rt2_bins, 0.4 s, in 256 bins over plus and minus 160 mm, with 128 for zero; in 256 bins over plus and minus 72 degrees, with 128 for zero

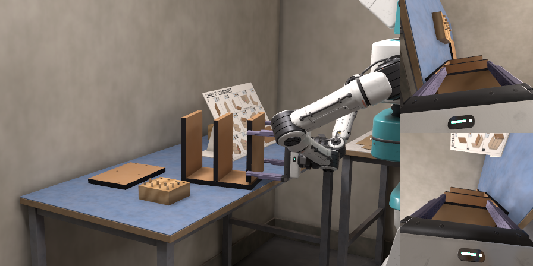R 557 -107 133, 99 14 1, 1 0 -100, 128. L 527 75 131, 99 17 1, -1 0 100, 128. Base. Camera -251 1821 605, 48 -86 -21, -87 -49 0

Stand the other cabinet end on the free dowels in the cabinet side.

0 129 123 128 128 128 127 1 128 133 128 128 128 128 80 128 128 128
